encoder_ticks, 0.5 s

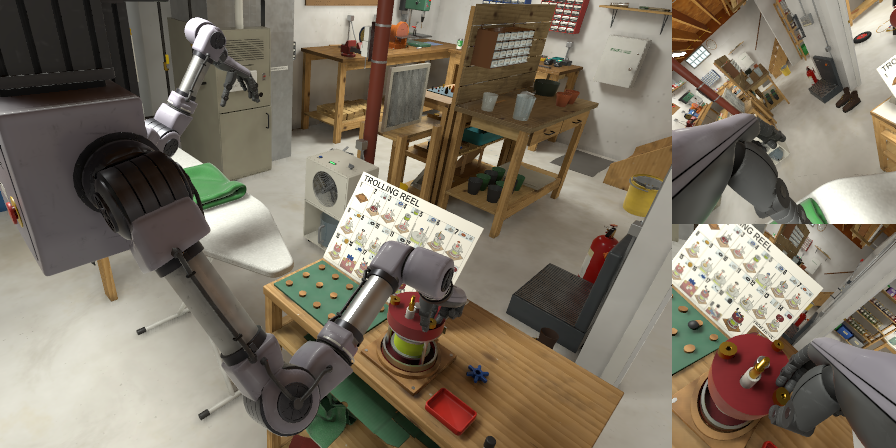R joints 10 37 107 38 -76 3, 520 -422 158, 0 0 -100, 99 15 0, 25, tips 15 26 124, 22 66 125, 5 67 125, -11 40 65, -27 38 58. L joints 53 27 97 28 -112 3, 593 425 416, 0 0 -100, -100 0 0, 96, tips 15 12 123, 26 -105 124, 5 -106 125, -16 -106 122, -40 -102 103. Torso joints 804. Base. Camera -148 -771 805, 61 60 -51, 73 -68 7
2157,2463,3270,2479,1180,2078,25,15,26,124,22,66,125,5,67,125,-11,40,65,-27,38,58,2650,2357,3149,2369,775,2086,96,15,12,123,26,-105,124,5,-106,125,-16,-106,122,-40,-102,103,804,0,0,2048

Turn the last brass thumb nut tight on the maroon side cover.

2212,2523,3185,2738,1153,1750,22,15,29,124,22,63,125,5,63,125,-11,40,65,-27,38,59,2650,2357,3149,2369,775,2086,96,15,12,123,26,-105,124,5,-106,125,-16,-106,122,-40,-102,103,804,0,0,2048
